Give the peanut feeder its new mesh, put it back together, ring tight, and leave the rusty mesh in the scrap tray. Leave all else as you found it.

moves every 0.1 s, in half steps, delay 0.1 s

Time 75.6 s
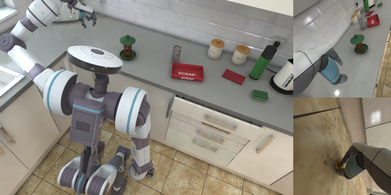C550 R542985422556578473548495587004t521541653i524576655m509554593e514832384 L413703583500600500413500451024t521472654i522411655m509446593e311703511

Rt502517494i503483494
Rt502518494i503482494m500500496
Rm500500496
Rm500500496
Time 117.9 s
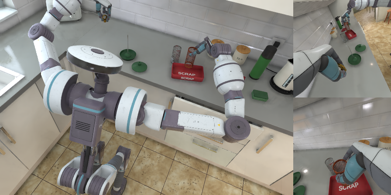C550 R594710528440573533548500588035t521520653i521595655m509556579e620710378 L439699596499599490400500506002t522457653i524425655m509444578e346701538

hold
hold
hold
R500508500
R500522500
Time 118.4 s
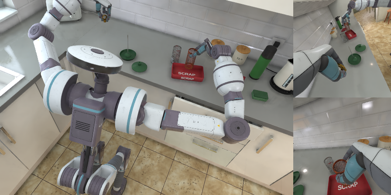C550 R594712528440573533548500588035t521520653i521595655m509556579e620711378 L439699596499599490400500506002t522457653i524425655m509444578e346701538

R502544499502502499500
R502558499
R501562497
R501554497
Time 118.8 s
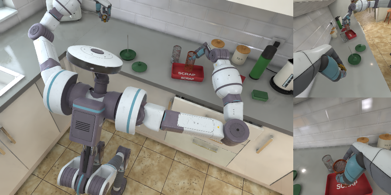C550 R595719528441573534549499587035t521520653i521595655m509556579e619714376 L439699596499599489400500506002t522457653i524425655m509444578e346701538

R499540498
R500526500
R500514500
R500506500t501514498i502486498
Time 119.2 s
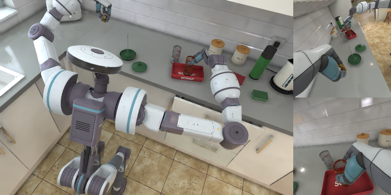C550 R595728527441573534549500587035t521520653i521595655m509556579e619717374 L439699596499599490400500506002t522457653i524425655m509444578e346701538

R500504500t500505500i500495500
Rt500499500i500501500
hold
Rt500499500i500501500
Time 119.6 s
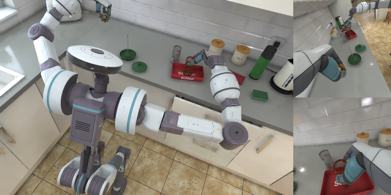C550 R595729528441573534549499587038t521518653i521597655m509556579e619717374 L439699596499599490400500506002t522457653i524425655m509444578e346701538

hold
Rt500497500i500502500
Rt500494500i500506500m500499504
Rt500495500m500500507
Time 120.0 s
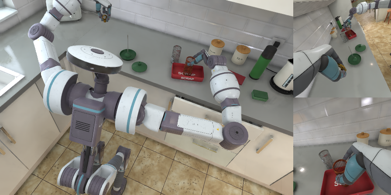C550 R595729528441573534549499587040t521516653i521598655m509556579e619717374 L439699596499599490400500506002t522457653i524425655m509444578e346701538

Rt500497500m500500507
Ri500501500m500500508
Rm500499506
Rm500499505
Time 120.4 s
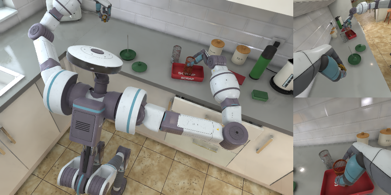C550 R595729528441573534549499587046t521512653i521603655m509555589e619717374 L439699596499599490400500506002t522457653i524425655m509444578e346701538

Rt500501500m500500503
Rm500500502
hold
R500494500t500496500i500504500
R500488500t500495500i500505500
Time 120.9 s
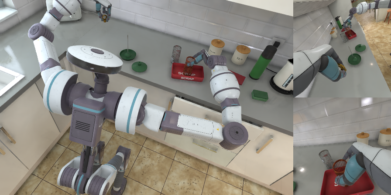C550 R595729528441573534549499587046t521513653i521603655m509554593e619717374 L439699596499599490400500506002t522457653i524425655m509444578e346701538

R500474500t500495500
R500458500
R498446508
R492446522
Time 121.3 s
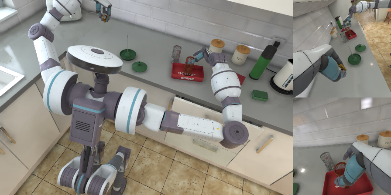C550 R595723528441573534549499587053t521508653i521608655m509554593e619716375 L439699596499599490400500506002t522457653i524425655m509444578e346701538

R486456545
R481470567
R476486585e507426574
R473498594500500500500e504432581
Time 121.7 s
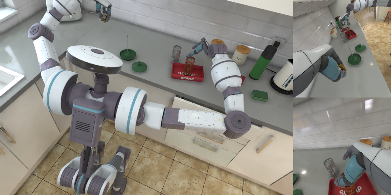C550 R592715537441573533549500587053t521508653i521608655m509554593e620706383 L439699596499599490400500506002t522457653i524425655m509444578e346700538

R470510591e501442583
R471518576500500500500e498454568
R474520552e498474549
R481520529e499488527
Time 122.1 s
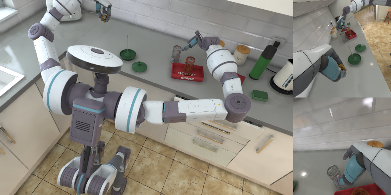C550 R586717554440574532548501588053t521508653i521608655m509554593e620693399 L439699596499599490400500506002t522457653i524425655m509444578e346700538

R489516512
hold
hold
hold
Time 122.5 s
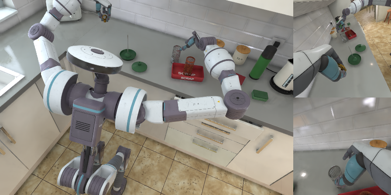C550 R584719557441573533549500587053t521508653i521608655m509554593e620691402 L439699596499599490400500506002t522457653i524425655m509444578e346701538

hold
R494508499
R487516499t500502500i500499500
R475530502t500504500
R467538507t501509500i501493500m500500497
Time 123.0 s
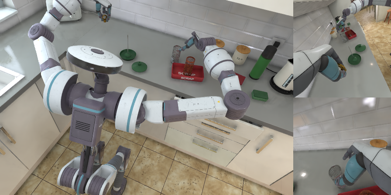C550 R582721557441573533549500587053t521508653i521608655m509554593e620692402 L439699596499599490400500506002t522457653i524425655m509444578e346701538

R464540511t500501500i501500500m499500500
R470536512t501500500i501500500m500500501
R482524509t500501500i500499500
R492512505t500504500i499496500
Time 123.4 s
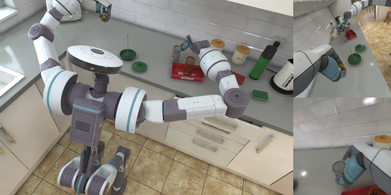C550 R576728559441573533549500587047t521512653i522606655m508554592e620691405 L439699596499599490400500506002t522457653i524425655m509444578e346701538

R497504502i499496500
Rt500504500i500496500
Rt500504500i500496500
Rt500504500i500495500
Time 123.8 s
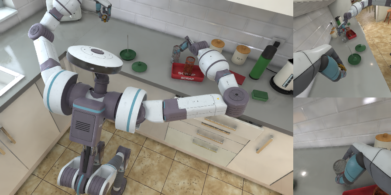C550 R575730559441573533549500587042t522516653i521602655m509554593e620691406 L439699596499599490400500506002t522457653i524425655m509444578e346701538

Rt500504500i500495500
Ri500495500
Rm500500499
Rt500509499i501490499m500500496 Lt503484495i503518494
Rt501517498i502484498
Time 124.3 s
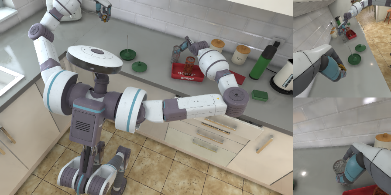C550 R575730559441573533549500587037t521519653i521597655m509554593e620691406 L439699596499599490400500506002t522457653i524425655m509444578e346701538

R500494500t501518497i502483497m500500496
R500482500t501519497i502481497m500500496
R497460499t501519497m500500496
R496434500m500500496
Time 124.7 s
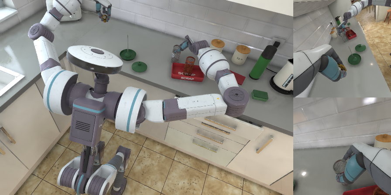C550 R575728559441573533549500587034t521520653i521596655m509555587e620690406 L439699596499599489400500506002t523457653i524425655m509444578e346701538

R487418501m500500496
R470412505e493468514
R446420509t502519497m500500496e491464523
R422432512e487456532
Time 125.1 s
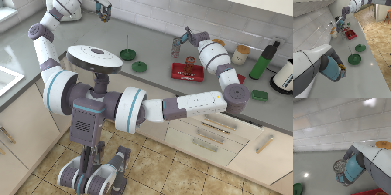C550 R571712560441573533549500587034t521520653i521596655m509555583e619685407 L439699596499599490400500506002t523457653i524425655m509444578e346701538

R407444515e483450537
R398448516m500501498
R397450514
R395450515
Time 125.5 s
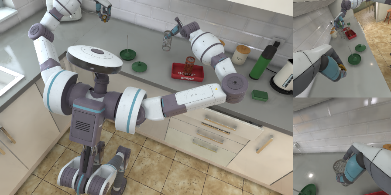C550 R552700563441573533549500587035t521520653i521596655m509555580e615676414 L439699596499599489400500506002t523457653i524425655m509444578e346701538

R395450515
R395450515e465438549
R395450515e463442550
R397452514e459442550
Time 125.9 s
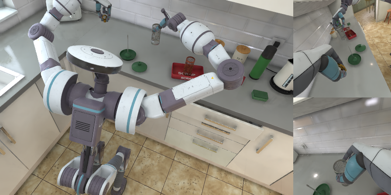C550 R531690565441574533549500587035t521520653i521596655m509556579e609662423 L439699596499599489400500506002t523457653i524425655m509444578e346700538

R397452514e452438548
R395452515501500502500e448438548
R394458516e444440550
R391468516e441442552
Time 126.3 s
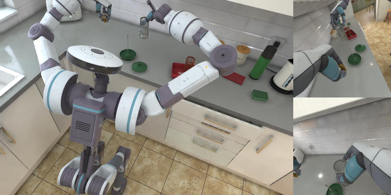C550 R510681568441573533549500587035t521520653i521596655m509556579e599650433 L439699596499599489400500506002t523457653i524425655m509444578e346701538

R395482515e442448550
R404492514e443456549
R424498511e454468539
R448500508
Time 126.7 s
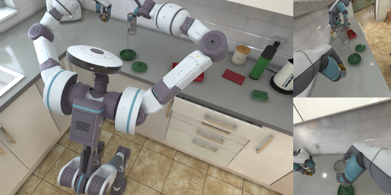C550 R489677571441573533549500587035t521520653i521596655m509556579e587639443 L439699596499599489400500506002t523457653i524425655m509444578e346700538

R472500504
hold
R499500498
hold
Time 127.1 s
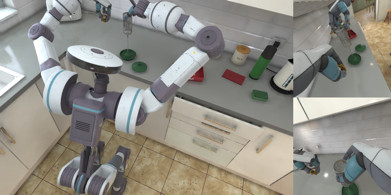C550 R484677572441573534549500587035t521520653i521596655m509556579e583636447 L439699596499599489400500506002t523457653i524425655m509444578e346700538

hold
R500510500
R500524500
R502552499
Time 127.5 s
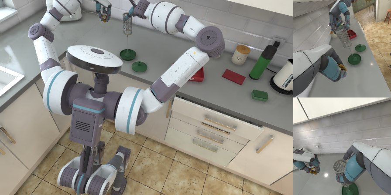C550 R484679572440573534549500587035t521520653i521596655m509556579e583636447 L439699596499599490400500506002t523457653i524425655m509444578e346700538

R502576499e520536523
R501596497e531560537
R502606499e529560538
R503610501e519548533
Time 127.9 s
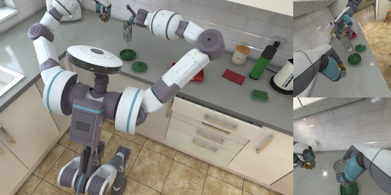C550 R484694571441573534549500587035t521520653i521596655m509556579e586643451 L439699596499599490400500506002t523457653i524425655m509444578e346701538

R499610498e515546533
R498604497e513548535
R499594498e512546533
R500574500498500501500
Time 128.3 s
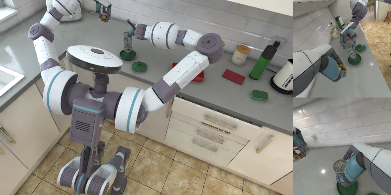C550 R484716571441573534549500587035t521520653i521596655m509556579e590652458 L439699596499599490400500506002t523457653i524425655m509444578e346700538

R500554500
R499534498
R501524497
R502516499
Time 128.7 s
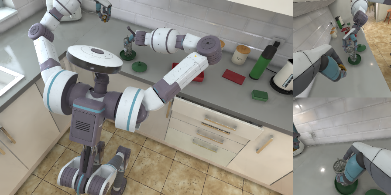C550 R484726571440573533549500587035t521520653i521596655m509556579e591658462 L439699596499599490400500506002t523457653i524425655m509444578e346700538

R500510500
R500504500
hold
hold
Rt500510499i501491499
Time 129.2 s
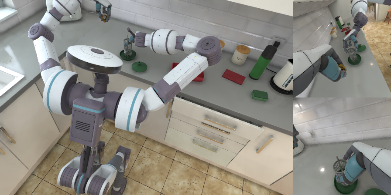C550 R484728571440573534549500587035t522520653i521596655m509556579e591660463 L439699596499599490400500506002t523457653i524425655m509444578e346700538

Rt499500500i500499500
Rt500499500i500501500
hold
Rt500499500i500501500
Ri500501500
Rt500495500i500505500m500500501
Rt499494500i500506500m500499506
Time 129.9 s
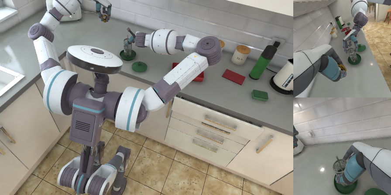C550 R484728571440573533549500587039t522518653i521598655m509556579e591660463 L439699596499599490400500506002t523457653i524425655m509444578e346700538

Ri500504500m500500507
Rt500498500m500500507
R502496499t500498500i500502500m500500507
R505492497t500497500i500503500m500499506
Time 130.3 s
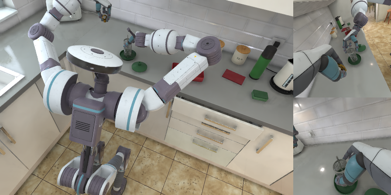C550 R484728571440573533549500587046t521512653i521603655m509555587e591660463 L439699596499599490400500506002t523457653i524425655m509444578e346700538

R512482492i500503500m500499505 Lt501484495
R520470487
R533464477t500504500i500496500
R543468460t500508500i500492500e533496436
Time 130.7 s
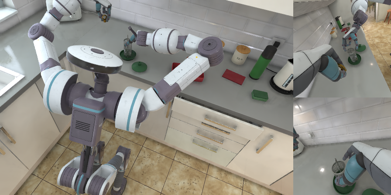C550 R487724570440573533549500587050t521510653i521606655m509554592e592658459 L439699596499599489400500506002t522457653i524425655m509444578e346700538

R554480444t500511500i500489500e544512424
R561494429t501511500i501489500e552524411
R568506421t500509500i500495500e555532400
R569512415t500502500i501495500e556542392
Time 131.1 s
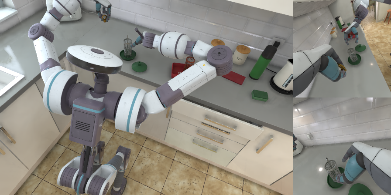C550 R498721558440573534549500587032t522521653i522594655m509554592e601660444 L439699596499599489400500506002t522457653i524425655m509444578e346701538

R568514413t500502500e554554389
R566518414i500496500
R558526424t501508499i501492499m500500498
R541540442t500502500i500499500m500500501
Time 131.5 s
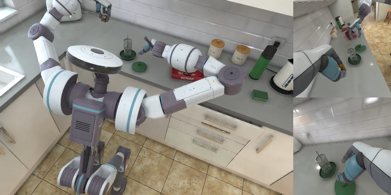C550 R512724541440573534549500587027t521524653i522590655m509554592e612670422 L439699596499599490400500506002t522457653i524425655m509444578e346701538

R520554465i500502500
R500566486
R491562501
R487546506
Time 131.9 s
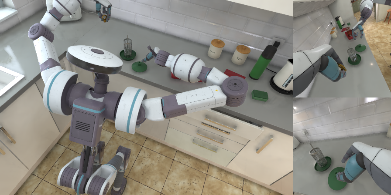C550 R516735534440573533549500587025t522526653i522590655m509554593e617680413 L439699596499599490400500506002t522457653i524425655m509444578e346700538

R491524504
R496510500
hold
hold
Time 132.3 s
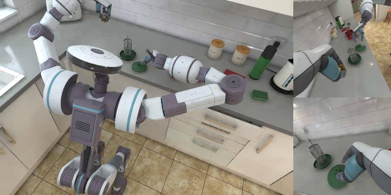C550 R514739535440573533549500587026t522526653i522591655m509554593e617681417 L439699596499599490400500506002t522457653i524425655m509444578e346700538

hold
R495506503t500501500i500499500
R488514508t500503500i500497500m500500499
R478528514t500509499i501492499m500500497
R471538518502498499500t500501500i500499500m500501500
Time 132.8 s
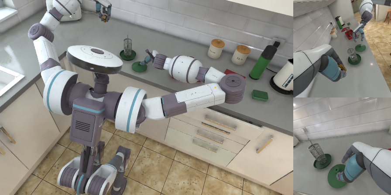C550 R513741536440573533549501587024t522527653i522590655m509554593e616681419 L439699596499599490400500506002t522457653i524425655m509444578e346700538

R470540517m500500501
R474534515t500499500i500501500
R482522509t500504500i500496500
R491512504
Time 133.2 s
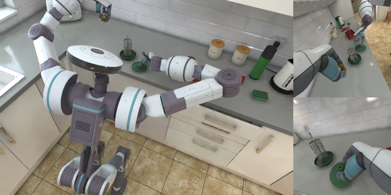C550 R508748539441573533548500588021t522529653i522588655m509554593e615681429 L439699596499599489400500506002t522457653i524425655m509444578e346700538

R496504500t500505500 Lt503484495
Rt499504500i500496500
R500500500t499504500i500496500
Rt500504500
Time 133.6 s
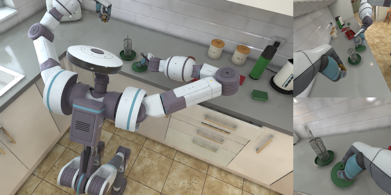C550 R506750540440573533548500588013t522535653i523583655m509554593e614681432 L439699596499599490400500506002t522457653i524425655m509444578e346700538

Rt500499500i500496500
Rt500504499m500500499
Rt501513496i502488496m500500497
Rt502522493i503480493m500499496
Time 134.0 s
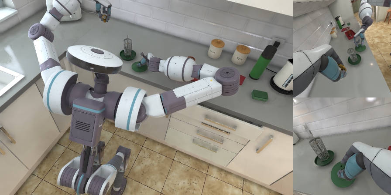C550 R506750540440573533548500587011t521536653i523580655m509554593e614681432 L439699596499599490400500506002t522457653i524425655m509444578e346700538

Rt503523493i504479493m500500496
R500494500m500500496
R500482500t502515496i502485496m500500496
R500458500t501508498i500492498m500500496
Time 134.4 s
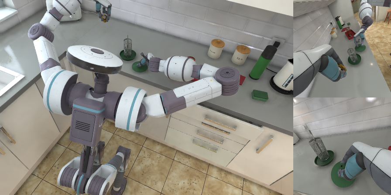C550 R506749540440573533548500587008t521538653i524579654m509554588e614681432 L439699596499599489400500506002t522457653i524425655m509444578e346700538

R498432501m500500496e492466481
R494410506t502510497i502490497m500500496e488452482
R490396514t502513497i502487497m500500496e480438487
R483392525t502515496i502485496m500500497e471428500
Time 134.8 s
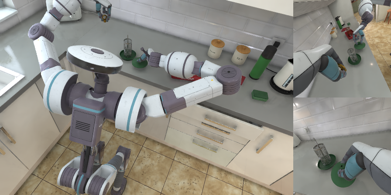C550 R506737540440573533548500587009t521538653i523580654m509554583e613675428 L439699596499599489400500506002t522457653i524425655m509444578e346701538

R476394537t502517495i502483495m500501497e467432515
R469396544t503519494i503481494e461432525
R468398547t503522493i503479493m500502498e456432528
R465404549e454434532
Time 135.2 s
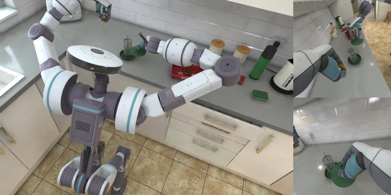C550 R501716547440573533548500588008t521538653i523580655m509555579e607661430 L439699596499599490400500506002t522457653i524425655m509444578e346700538

R461416554e452440540
R456438564e449452557
R449462576e444460572
R449488576e445470576
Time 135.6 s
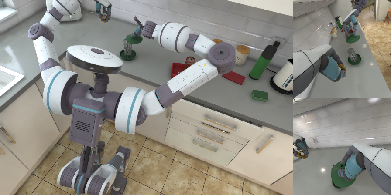C550 R493699557440573533548500588009t521539653i523579654m509556578e597649438 L439699596499599490400500506002t522457653i524425655m509444578e346700538

R452502566502502499500e452480569
R467508548
R481508526
R494506509
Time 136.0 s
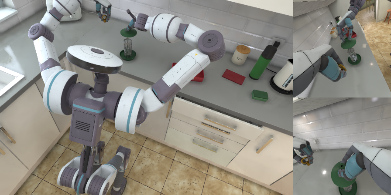C550 R484698571441574533548500587009t521539653i523579654m509556578e587644452 L439699596499599489400500506002t522457653i524425655m509444578e346701538

hold
hold
hold
hold
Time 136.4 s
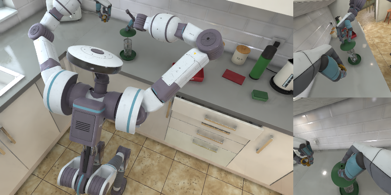C550 R483699572441573534549499587009t521539653i523579654m509556578e586644453 L439699596499599490400500506002t522457653i524425655m509444578e346700538

R500502500
R497506499
R497508499
R497510499t504521494
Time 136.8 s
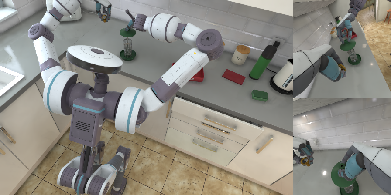C550 R483699572441573534549499587009t521539653i523579654m509556578e586644454 L439699596499599490400500506002t522457653i524425655m509444578e346701538

R497512499
R497512499
R499512498
R500512500
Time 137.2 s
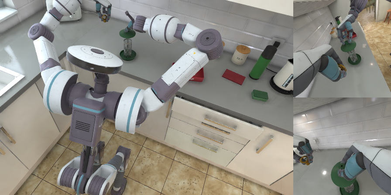C550 R482701572441573534549499587009t521539653i523580655m509556578e586645454 L439699596499599490400500506002t522457653i524425655m509444578e346701538

R500510500
R500504500
hold
hold
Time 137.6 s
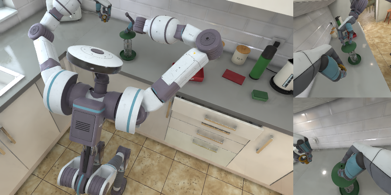C550 R482703572441573534549499587009t521539653i523580655m509556578e586645455 L439699596499599490400500506002t522457653i524425655m509444578e346701538

R500510500e514524510
R500524500e522544519
R502542499498500501500e521546522
R502548499
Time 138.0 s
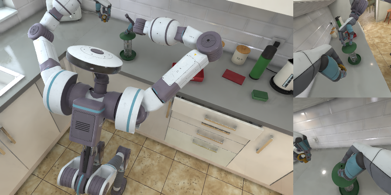C550 R482706572441574534549499587009t521539653i523580655m509556578e588649457 L439699596499599490400500506002t522457653i524425655m509444578e346700538

R499544498
R498534497
R499520498
R500514500
